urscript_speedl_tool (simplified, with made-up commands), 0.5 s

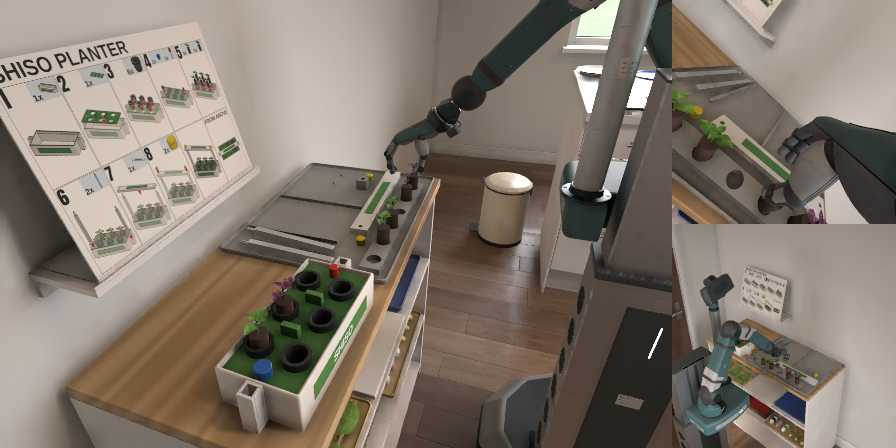R 157 452 1028, -8 100 3, -93 -9 37, 45, tips 15 17 124, 21 76 125, 4 76 126. Base. Camera 1438, -2 51 86, 100 4 0

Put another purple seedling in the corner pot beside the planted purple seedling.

speedl(in_tool([0.000, 0.000, 0.000, 0.00, 0.00, 0.00]), a=5)
rq_move(136)
set_thumb([0.000, 0.000, 0.000])
set_index([0.000, 0.000, 0.000])
set_middle([0.000, 0.000, 0.000])
set_base([0.134, 0.001, 0.029])
